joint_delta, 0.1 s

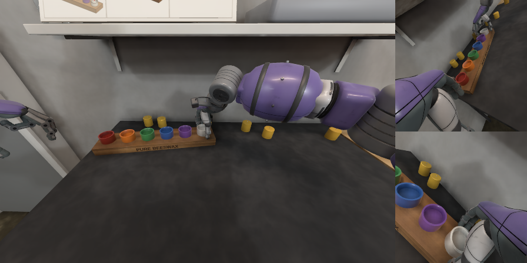R joints 134 27 -92 88 -112 65 -131, 649 -23 46, 0 0 -100, 95 31 0, 65, tips 16 7 124, 24 87 125, 6 86 125, -10 41 63. L joints 106 89 -47 96 109 -78 -26, 477 425 122, -1 0 -100, -81 58 1, 67, tips 15 -6 125, 24 -87 125, 6 -88 125, -10 -40 66. Torso joints 236. Base. Head 0 35. Camera 224 0 334, 82 0 -57, 0 -100 0

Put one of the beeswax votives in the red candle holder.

R500500500500500500500501t499500500i500499500m500500500r500499503 L500500500500500500500501t500500500i500500500m500501500r500500500 B500500500
